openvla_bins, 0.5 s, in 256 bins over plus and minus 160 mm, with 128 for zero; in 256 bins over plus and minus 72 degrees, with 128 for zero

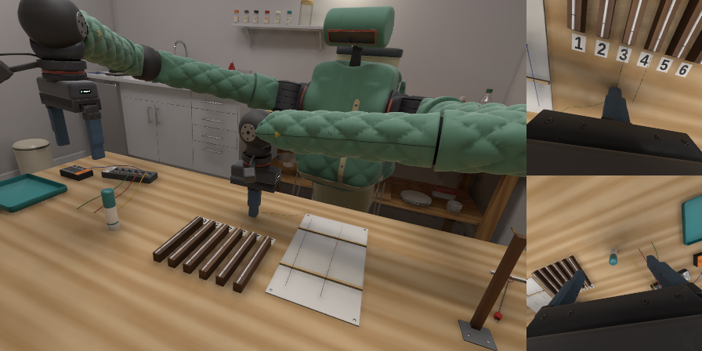R -353 -58 532, -7 92 40, -86 -26 45, 110. L -24 89 695, -6 92 39, -93 -20 32, 0. Camera 382, 7 -92 -39

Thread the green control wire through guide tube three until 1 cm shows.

128 128 128 128 128 128 255 120 134 110 128 128 128 0
